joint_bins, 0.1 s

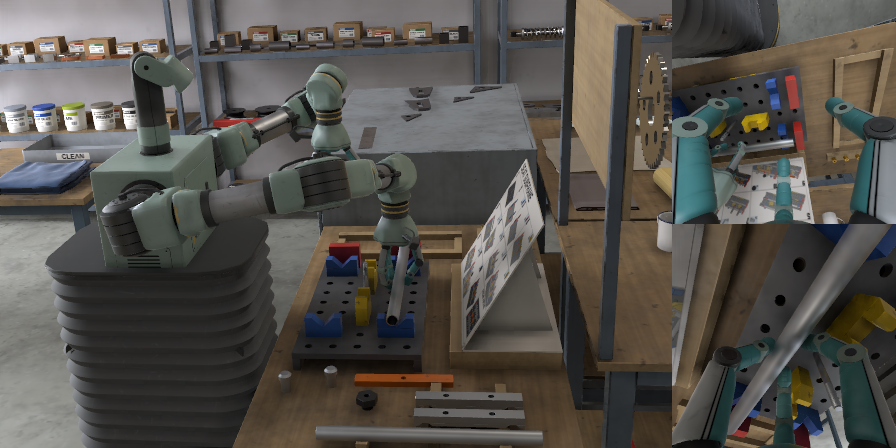R joints 102 0 -109 77 -100 89 47, 511 62 103, -1 0 -100, -100 0 1, 36, tips 0 -20 149, 25 15 147, -25 15 146. L joints 100 54 -68 128 -120 141 134, 352 252 261, 0 0 -100, -34 94 0, 103, tips 0 60 147, 52 -30 146, -51 -30 147. Torso joints 276. Base. Camera 659 -1591 867, -15 92 -35, 99 14 -7

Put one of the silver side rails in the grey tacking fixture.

127 128 128 128 127 127 129 38 128 128 128 128 128 128 128 128 128 128 128 128 128 128 128 128 186 128 128 128 128 128 128 128 128 128 128 128 128 128
